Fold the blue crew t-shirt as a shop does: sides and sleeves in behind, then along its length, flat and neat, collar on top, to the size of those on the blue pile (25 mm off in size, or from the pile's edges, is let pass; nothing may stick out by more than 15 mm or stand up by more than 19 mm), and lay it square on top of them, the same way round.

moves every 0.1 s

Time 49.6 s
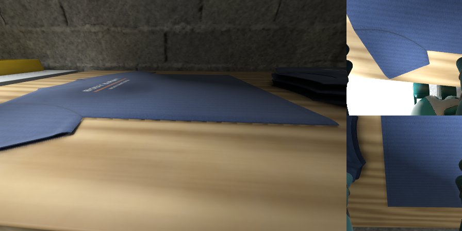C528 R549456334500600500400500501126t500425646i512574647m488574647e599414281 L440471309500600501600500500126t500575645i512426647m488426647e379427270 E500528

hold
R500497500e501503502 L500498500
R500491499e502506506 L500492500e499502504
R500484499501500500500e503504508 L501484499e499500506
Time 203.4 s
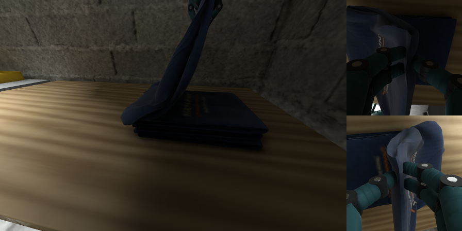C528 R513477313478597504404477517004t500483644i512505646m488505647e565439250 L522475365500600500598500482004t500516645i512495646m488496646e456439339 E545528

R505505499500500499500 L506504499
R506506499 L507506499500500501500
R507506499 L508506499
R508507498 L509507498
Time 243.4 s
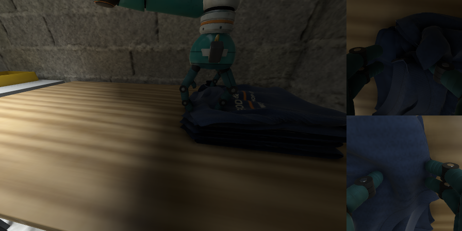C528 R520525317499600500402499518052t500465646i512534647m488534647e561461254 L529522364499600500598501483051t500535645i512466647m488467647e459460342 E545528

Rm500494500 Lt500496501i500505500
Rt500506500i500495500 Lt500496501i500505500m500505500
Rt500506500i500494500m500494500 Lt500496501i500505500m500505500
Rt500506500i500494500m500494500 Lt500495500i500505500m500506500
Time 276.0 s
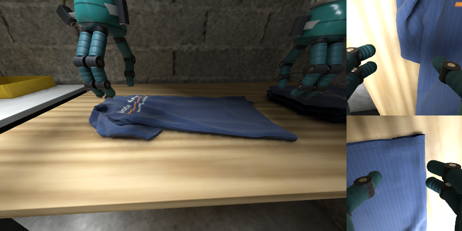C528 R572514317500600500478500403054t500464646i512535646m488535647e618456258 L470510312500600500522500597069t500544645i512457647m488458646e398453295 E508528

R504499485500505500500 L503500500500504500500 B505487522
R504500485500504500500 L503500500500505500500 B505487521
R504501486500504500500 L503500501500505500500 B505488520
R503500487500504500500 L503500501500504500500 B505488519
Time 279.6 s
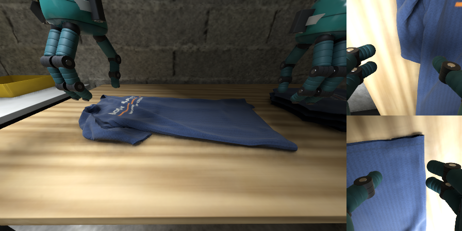C528 R564514310500600500474500403054t500464646i512535646m488535647e623452264 L462510308500600500526500597069t500544645i512457647m488458646e392454282 E500528

R500500502t500507499i500495500m500495500 L500500500500498500500t500490500
R500501503t500504500i500497500m500497500 L501501500500496500500t500495500i500505500m500505500
R500502505t500507498i500495499m500495499 L501501500500494500500t500495500i500505500m500505500
R501503507t500499500i500499500m500499500 L501502501500493500500i500505500m500505500
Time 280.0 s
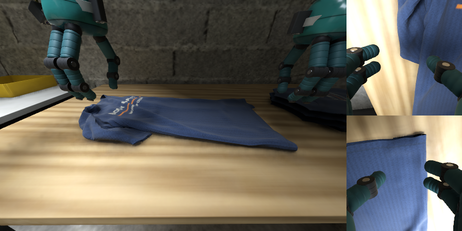C528 R564514311500600500474500403046t500469645i512532646m488532646e622452265 L462510307500600500521500598057t500536646i512463647m488463647e393454282 E500528

R501503508500499500500t500499500 L501502501500491500500t500499500i500501500m500501500
R501503509 L501503500500489500500t500494499i500504499m500504499
R500504510 L501504500500488500500t500499500i500502500m500502500
R500505510 L501505501500487500500t500496500i500504500m500504500
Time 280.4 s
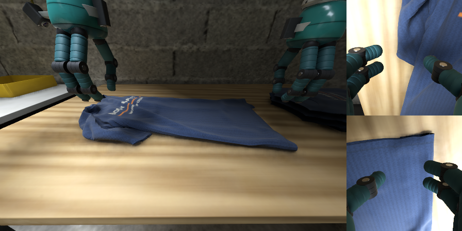C528 R565516315500600500475500403046t500468645i512532646m488531647e621454267 L463512308500600500505500600048t500532645i512466646m488467646e393454283 E500528

R501505511 L501505501500486500500t500502500i500501500m500501500
R501506511500499500500 L501506500500485500500
R501507511 L502507500500484500500m500499500
R501507512501499500500 L502508501500483500500
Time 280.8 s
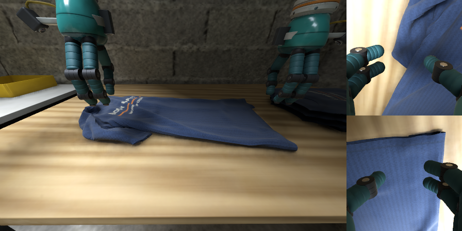C528 R565518319500600499476499403046t500468645i512532646m488531647e619456269 L463514308500600500486500599048t500533645i512468646m488468646e393456283 E500528

R500508512 L502508501500483500500
R500509510500499500500 L501509501500483500500
R501509510 L501510501500482500500
R501509510500499500500 L502510501500482500500
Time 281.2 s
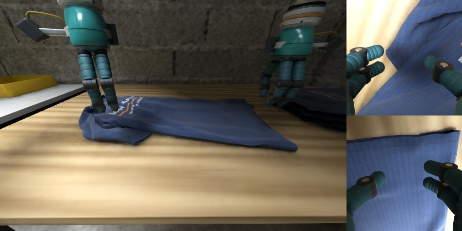C528 R565522324500600500477500403046t500468645i512532646m488531647e617458271 L464518309500600500457500590049t500534645i512468646m488468646e394458284 E500528

R501509509 L502510501500482500500
R501510508 L501511501500482500500
R501510507500499500500 L501511501500483500500e501502501
R501510506 L502511500500483501500
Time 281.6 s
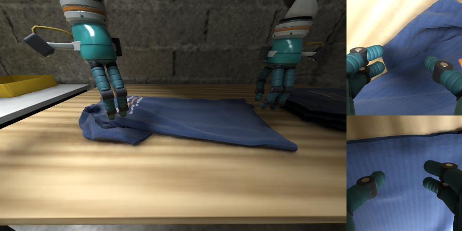C528 R566526328500600500479500402046t500468645i512532646m488531647e616460273 L464523309500600500434500576049t500534645i512468646m488468646e395460284 E500528

R500510506 L502510501500484500500
R500510505501499500500 L501510501500486500500
R501510504 L500510501500488500500
R501509504 L501511500500489500500
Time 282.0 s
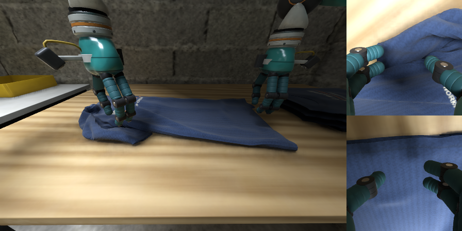C528 R566531330500600500480500402046t500468645i512532646m488531647e615463274 L465527309500600500420500559049t500534645i512468646m488468646e396462285 E500528

R500509504 L502511500500491500500
R500509503500499500500 L502510501500492500500
R500508502 L501509501500493500500
R501506501 L500508500500495500500
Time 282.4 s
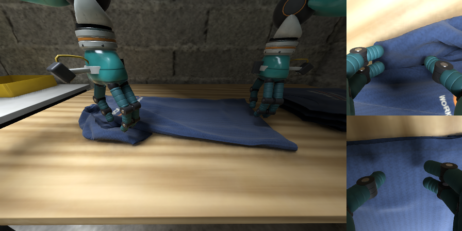C528 R566534332500600500481500402046t500468645i512532646m488531647e614465275 L466532310500600500413500549049t500534645i512468646m488468646e396465285 E500528

R500505501 L500506500500496500500
R500504501 L500504500501497500500
Re499497501 L500503500501498500500
R500501500 L500501500500499500500
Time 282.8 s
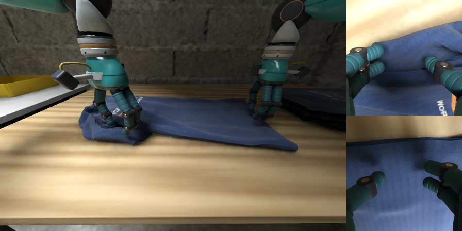C528 R566536332500600500481500402046t500468645i512532646m488531647e613465275 L466534310500600500410500544049t500534645i512468646m488468646e396466285 E500528

hold
hold
hold
R500501500 L500501500
R500502500 L500503500
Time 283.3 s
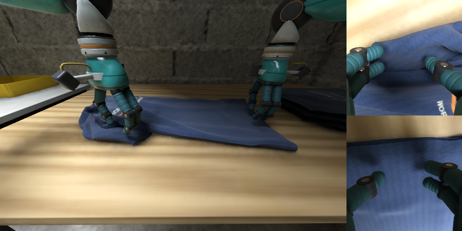C528 R567536332500600500480500402046t500468645i512532646m488531647e613465275 L466534310500600500410500544049t500534645i512468646m488468646e396466285 E500528

R500504500 L500505500
R500505500 L499506501
R500506500 L499508501
R500507500 L499509501
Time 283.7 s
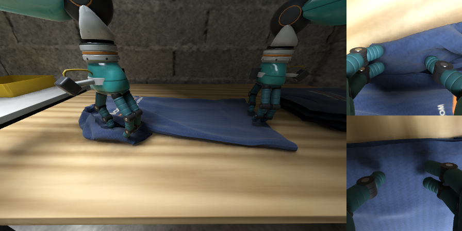C528 R567539332500600500480500402046t500468645i512532646m488531647e613466275 L466536310500600500410500544049t500534645i512468646m488468646e397467285 E500528

R500507500 L499509501
R500507500 L499508501
R500506500 L499508500
R500506500 L500507500
